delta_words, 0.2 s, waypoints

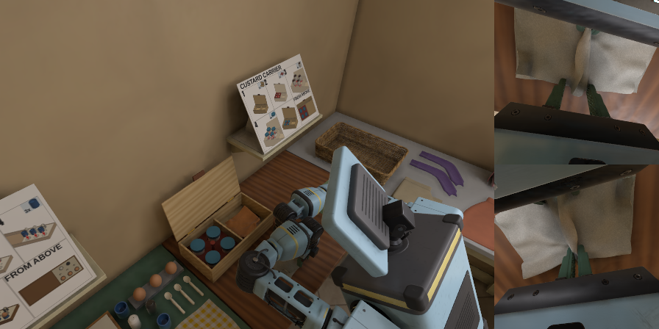R 156 1127 777, 4 100 -4, -66 0 -75, 7. L 232 1127 718, -2 100 1, 66 1 75, 40. Base. Camera 1141, 0 65 76, 100 0 0

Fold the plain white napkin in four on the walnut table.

R down 1 tipaway 0 close 3 L down 2 tipaway 0 open 1 B500500500
